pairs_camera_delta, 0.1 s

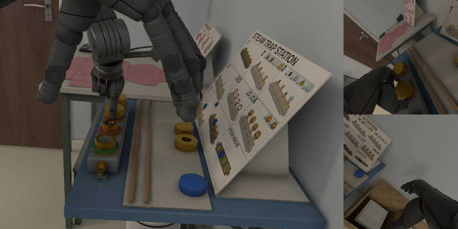R -48 -17 278, -11 90 41, 99 5 16, 96, tips 15 -12 123, 21 106 124, 4 106 125, -13 107 122, -28 104 102. L -146 -16 787, -11 90 42, 15 43 -89, 25, tips 15 -19 124, 14 -75 125, 7 -43 69, -10 -40 61, -21 -40 55. Base. Camera 386, 11 -91 -41

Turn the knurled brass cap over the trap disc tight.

R: position x=+0 y=+0 z=+0 rotation rx=+0.0 ry=+0.0 rz=+0.0 | L: position x=+1 y=+0 z=+0 rotation rx=-3.4 ry=+27.4 rz=+12.5 grip=-15 thumb thumb_x=+1 thumb_y=-18 thumb_z=-4 index index_x=+3 index_y=+18 index_z=-4 middle middle_x=+0 middle_y=+0 middle_z=-2 ring ring_x=+0 ring_y=+0 ring_z=-2 little little_x=+0 little_y=+0 little_z=-2 | base forward=+0 left=+0 turn_left=+0.0
